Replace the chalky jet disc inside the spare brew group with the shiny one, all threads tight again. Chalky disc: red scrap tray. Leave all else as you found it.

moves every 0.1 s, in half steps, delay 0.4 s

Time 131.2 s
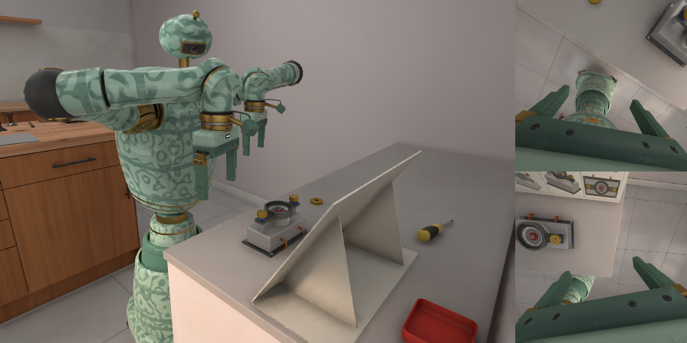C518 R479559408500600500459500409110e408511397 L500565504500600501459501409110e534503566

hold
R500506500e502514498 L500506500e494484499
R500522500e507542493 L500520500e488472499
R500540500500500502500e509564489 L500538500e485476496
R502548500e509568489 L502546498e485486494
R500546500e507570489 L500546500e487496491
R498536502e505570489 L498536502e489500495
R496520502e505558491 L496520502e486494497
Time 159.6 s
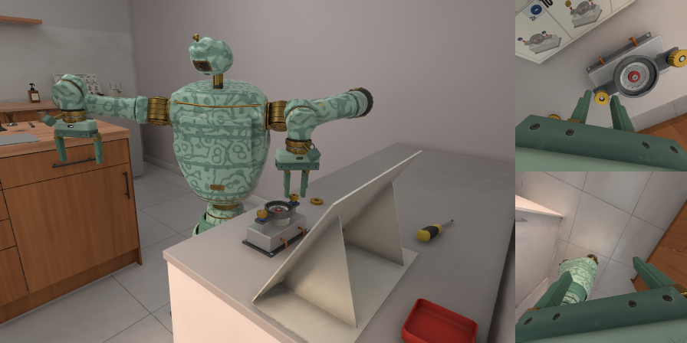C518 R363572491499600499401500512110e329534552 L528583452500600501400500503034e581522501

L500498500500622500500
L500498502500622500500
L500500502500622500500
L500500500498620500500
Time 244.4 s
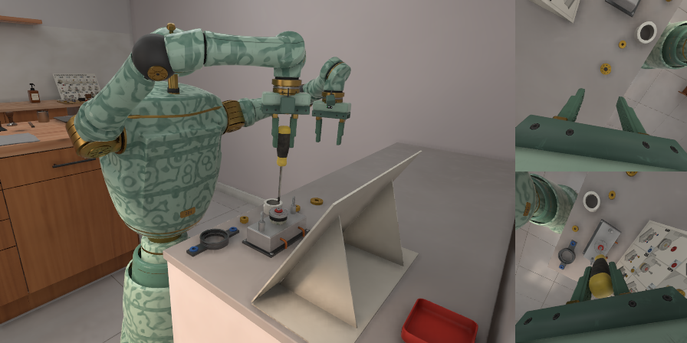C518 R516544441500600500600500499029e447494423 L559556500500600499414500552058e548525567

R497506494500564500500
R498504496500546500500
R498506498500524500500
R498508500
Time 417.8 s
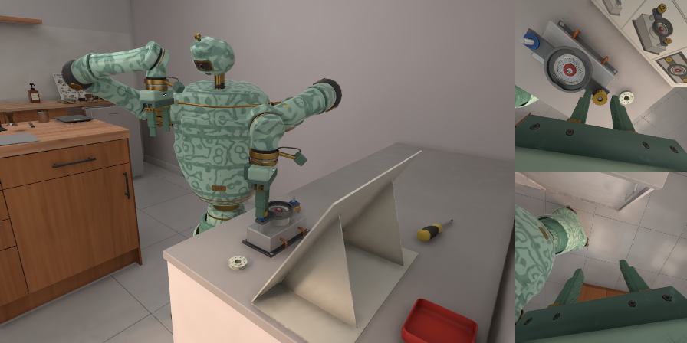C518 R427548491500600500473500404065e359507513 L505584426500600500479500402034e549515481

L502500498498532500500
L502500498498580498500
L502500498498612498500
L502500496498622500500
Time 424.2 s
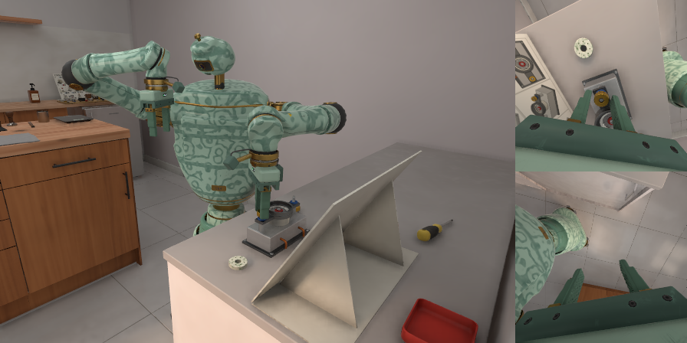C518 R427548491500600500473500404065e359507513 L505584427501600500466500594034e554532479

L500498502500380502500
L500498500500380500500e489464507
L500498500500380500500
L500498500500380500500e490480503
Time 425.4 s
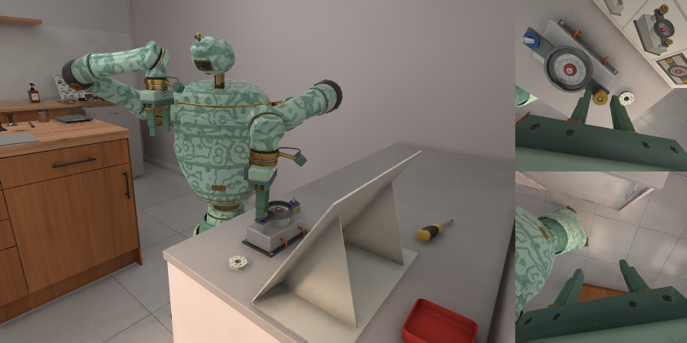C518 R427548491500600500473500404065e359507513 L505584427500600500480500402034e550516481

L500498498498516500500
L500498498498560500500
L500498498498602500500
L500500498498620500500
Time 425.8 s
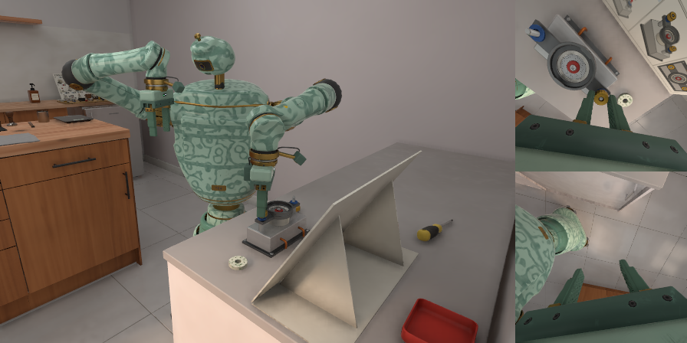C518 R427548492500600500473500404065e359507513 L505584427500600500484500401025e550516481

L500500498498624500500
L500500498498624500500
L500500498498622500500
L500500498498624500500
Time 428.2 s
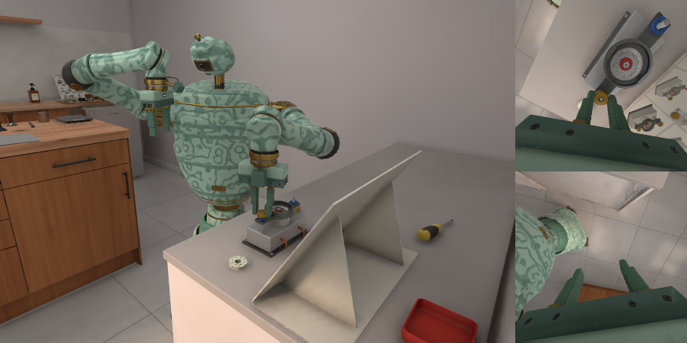C518 R427548491500600500473500404065e359507513 L505584426501600500590499457024e551550477

hold
hold
hold
L500500500500500500500
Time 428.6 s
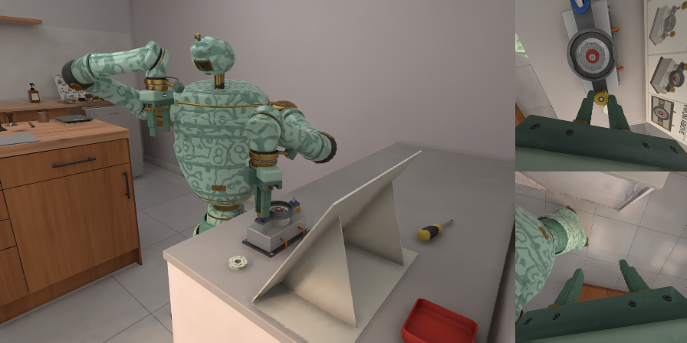C518 R427548491500600500473500404065e359507513 L505584426501600499533499405024e549554477

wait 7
L500500500500500500510
hold
L498502502500498502500
L498502504502464502500
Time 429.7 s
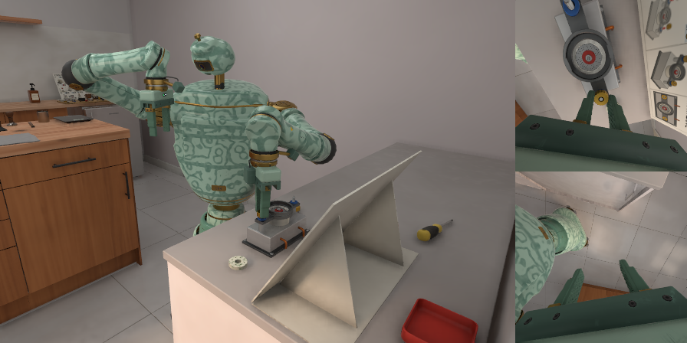C518 R427548492500600500473500404065e359507513 L505584426501600499529499404024e549554477

L500500502502418500500
L502498500500390498500
L502498500500384500500
L500498502500384500500
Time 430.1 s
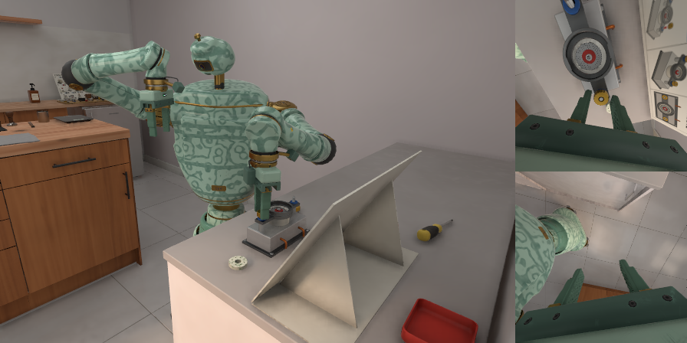C518 R427548491500600500473500404065e359507513 L504584426500600500532500405034e549555477

L500496500500382500500
L500496500500382500500
L500498502500384500500
L500498502500384500500
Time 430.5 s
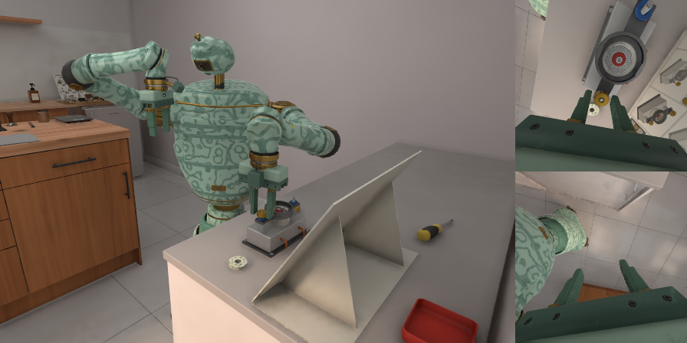C518 R427548491500600500473500404065e359507513 L505585426500600500590500456034e552549477

L500498500500384500500
L500498500500384500500
L500498500500384500500
L500498502500384502500
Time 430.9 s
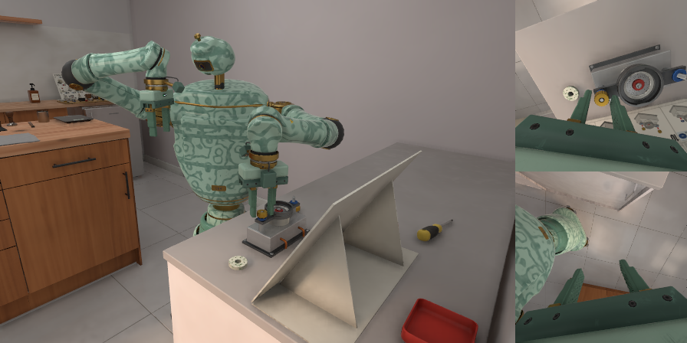C518 R427548491500600500473500404065e359507513 L505585427500600500592500540034e553543478

L502498502500386502500
L502498502502384500500
L500496500502382500500
L498496500500384500500
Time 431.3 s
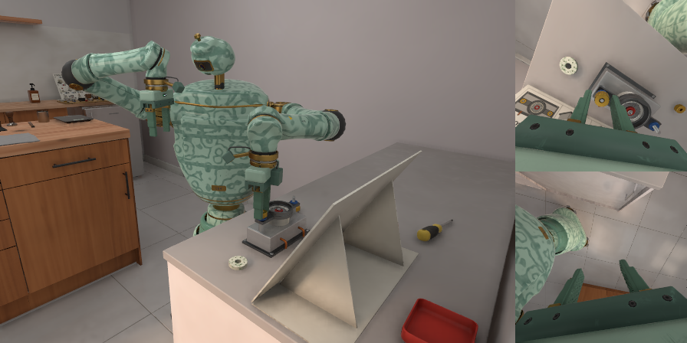C518 R427548491500600500473500404065e359507513 L505585426501600499529500596034e554537478

L500498500500386500500
L500498502500422502500
L500498502500468502465
hold
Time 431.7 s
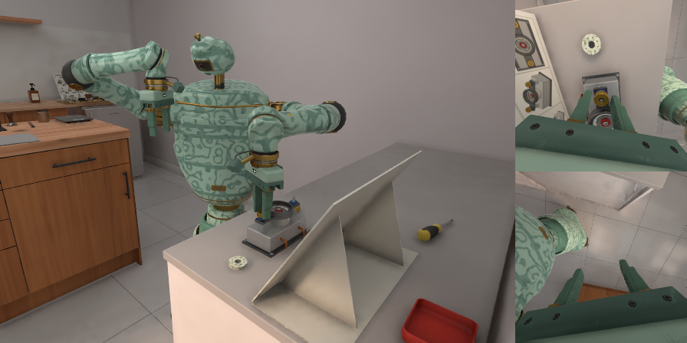C518 R427548491500600500473500404065e359507513 L505584426501600500446500584034e554531479

hold
hold
L500500500500504500500
L500500500500538500500
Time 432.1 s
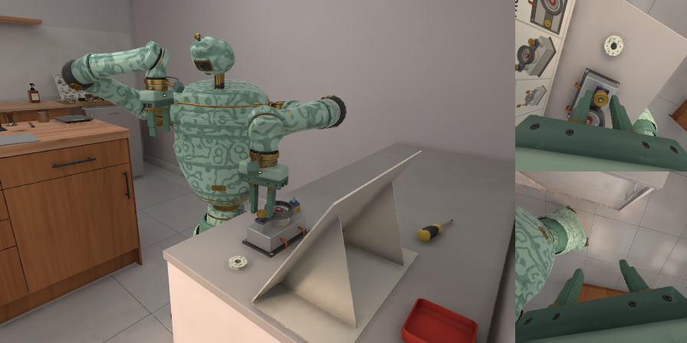C518 R427548491500600500473500404065e359507513 L505584427500600500414500552025e554527479

L500500502500580500500
L500500502500606500500
L500500502500612500500
L500500500498612500500
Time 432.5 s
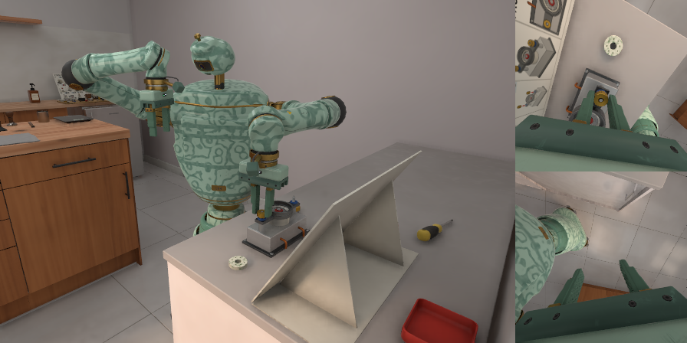C518 R427548492500600500473500404065e359507513 L505584427500600500417500555025e554527479

L500500500498614500500
L502500500498612500500
L502502500498612500500
L502502500498612500500
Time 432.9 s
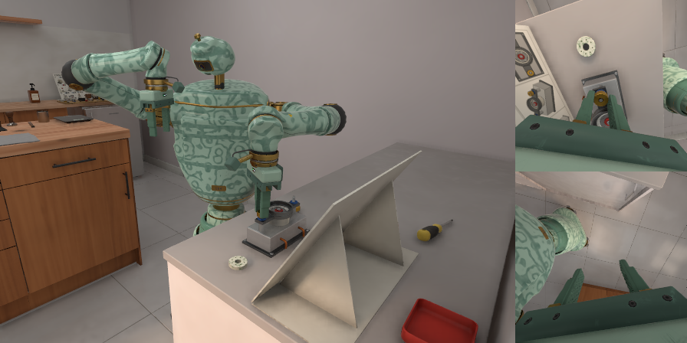C518 R427548491500600500473500404065e359507513 L505584427500600500478500598025e554532479

L500502498498610500500
L500502498498574500500
L500502498498530500500
hold
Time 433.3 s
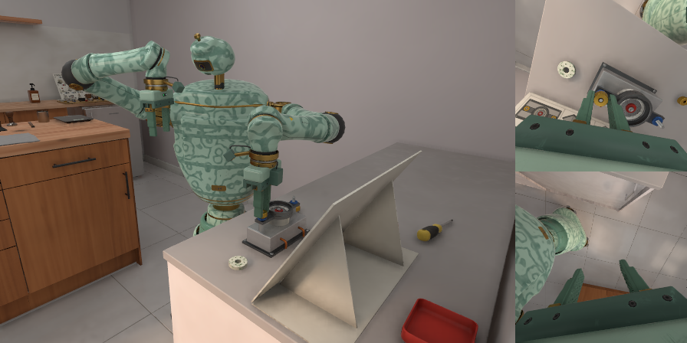C518 R427548492500600500473500404065e359507513 L505584427500600501558499582025e554538478

hold
L500502498498512502500
L500502498498526502500
L500502498498532500500
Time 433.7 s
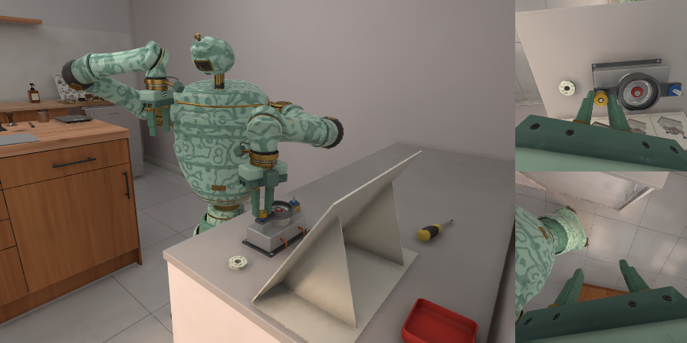C518 R427548492500600500473500404065e359507513 L505584427501600501587499549025e553542478

L500502498498532500500
L500502498498532502500
L500502498498532502500
L500502498498532502500
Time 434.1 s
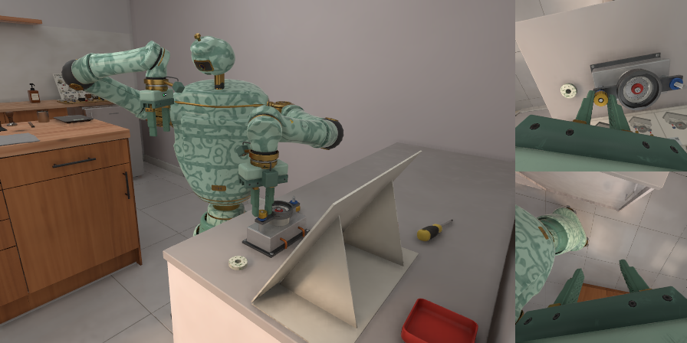C518 R427548492500600500473500404065e359507513 L505584427501600501593499538025e553543478

L500502498498532500500
L500502498498532500500
L500502498498530502500
L500502498498524502500
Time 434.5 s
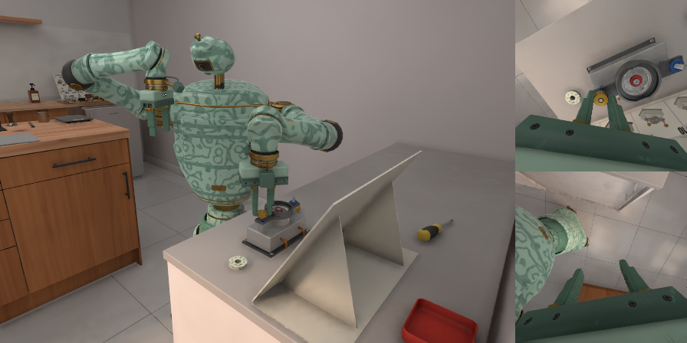C518 R427548492500600500473500404065e359507513 L505584427501600500599499515025e553545478

L498502498498516500500
L498502498500512500500
L500500500500498500500
hold
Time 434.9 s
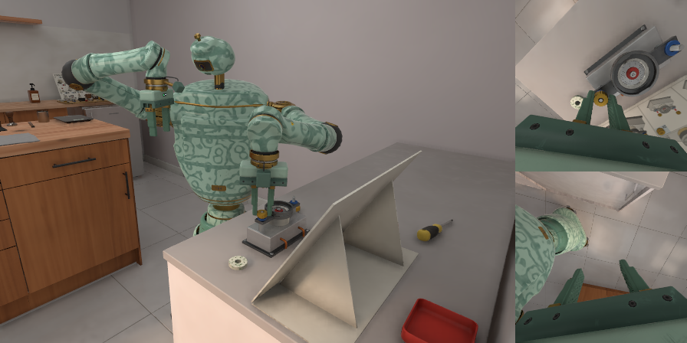C518 R427548492500600500473500404065e359507513 L505584427500600500600500493025e553546478

hold
hold
hold
L500500500500498500510
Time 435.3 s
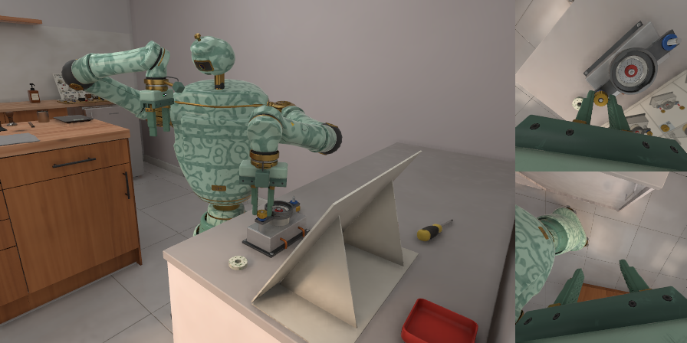C518 R427548491500600500473500404065e359507513 L505584427501600500599500488025e552547478

L500500500500498500509
L500496500
L500478502
L503462508500496500500
L513458527498482500500
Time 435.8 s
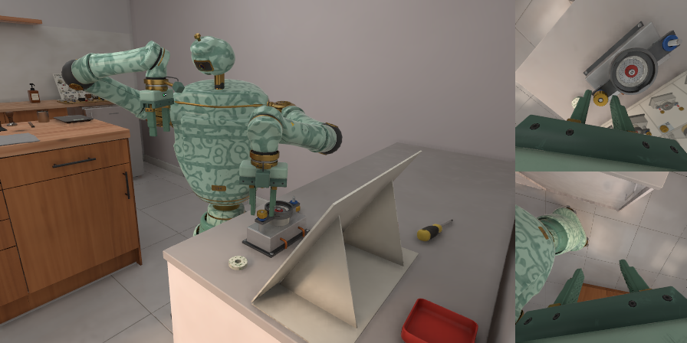C518 R427548491500600500473500404065e359507513 L505584427501600500599499489035e553547478

L525464550498466500508
L540478572500450500500
L545490586502440500500
L548498591502438500500
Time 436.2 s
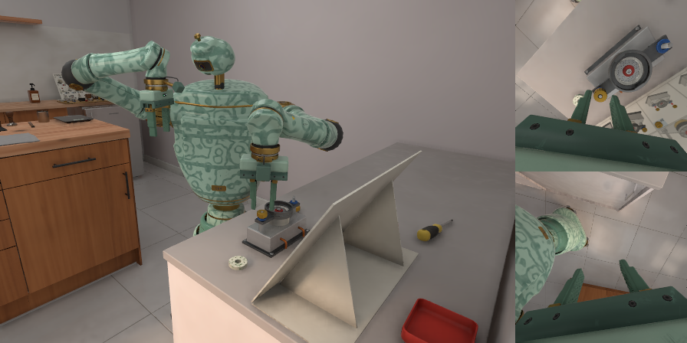C518 R427548491500600500473500404065e359507513 L506579428501600500600499492034e553544478

L548500593502438502500
L548500591502438502500
L548500593504436500500
L548498593504436500500
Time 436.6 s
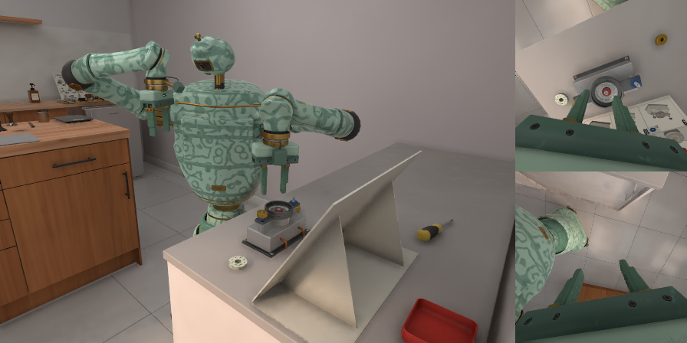C518 R427548491500600500473500404065e359507513 L514576443501600499596500529042e567538484

L548500591502438500500
L547506587502440500500
L542516578502446500500
L528542555502462500500
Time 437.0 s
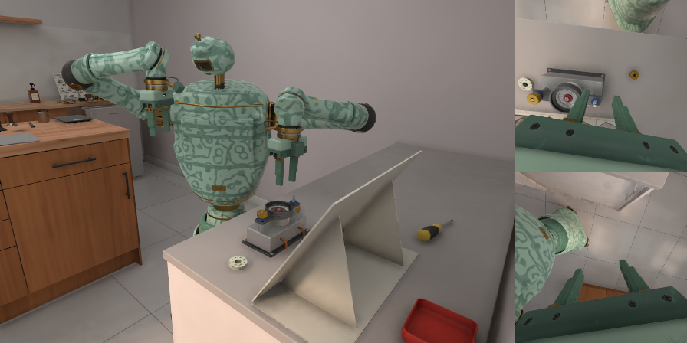C518 R427548491500600500473500404065e359507513 L524576463500600499573501569042e583534497

L515566531502478500500
L507578513
L502572504
L500554502500500500500
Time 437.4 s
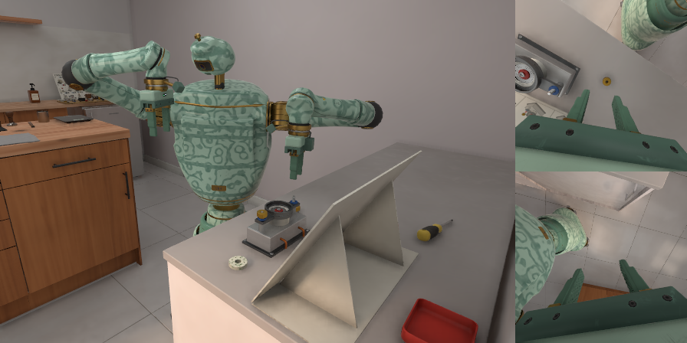C518 R427548492500600500473500404065e359507513 L533578480500600499539501592042e595534513

L500534502
L500514502
L500504502
hold
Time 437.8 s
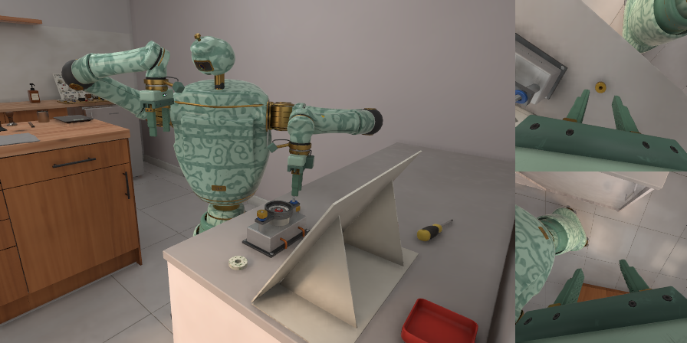C518 R427548491500600500473500404065e359507513 L534594482500600500534500594042e597540517

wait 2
L502512498
L502526498
L502534500
L502532500
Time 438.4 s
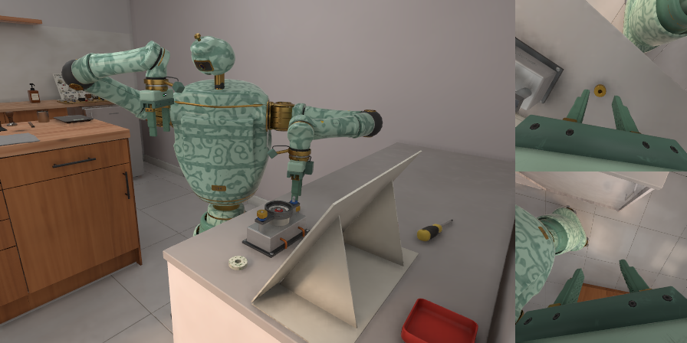C518 R427548491500600500473500404065e359507513 L534597482500600500533500594042e597541517

L500524500
L500518500
hold
L500502502
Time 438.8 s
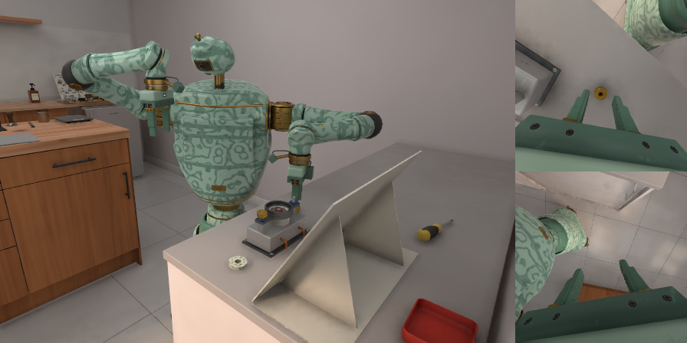C518 R427548491500600500473500404065e359507513 L534602482500600500533500594042e597543517

hold
L500500500500500500460
L500500500500500500460
L500498502500500500470
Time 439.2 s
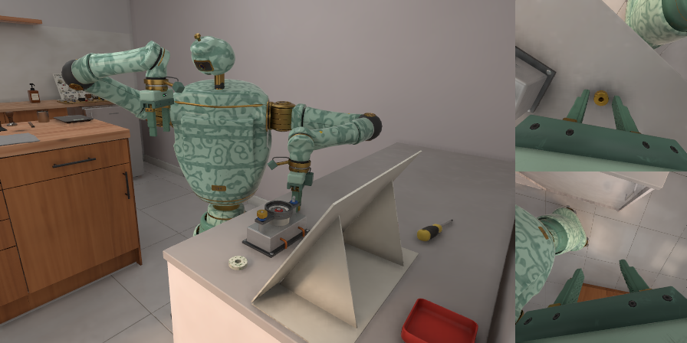C518 R427548491500600500473500404065e359507513 L535606482500600500534500594042e597544517

L500498502
hold
hold
L498478500
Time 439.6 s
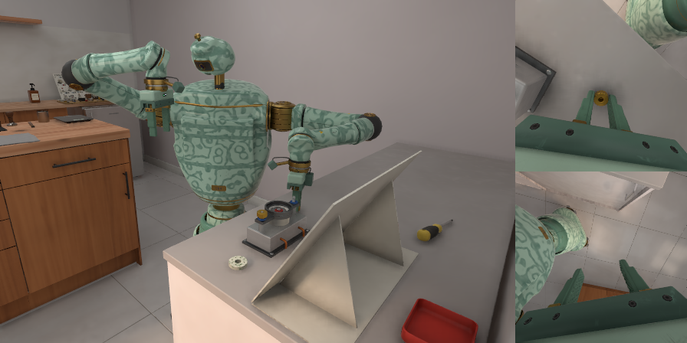C518 R427548491500600500473500404065e359507513 L535606482500600500534500594025e597544517

L498452500
L500424502
L500408502
L500398502
L498400500502496500500
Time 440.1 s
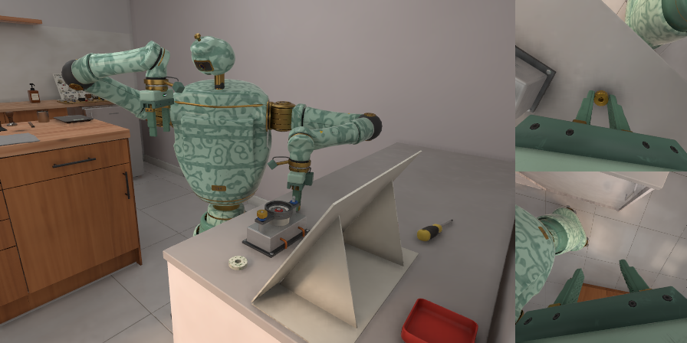C518 R427548491500600500473500404065e359507513 L534605482500600500533500594025e597544517

L497416492502478500500
L496440484502456500500
L493466473502430500500
Re500500500 L492486467500412500500e486474481
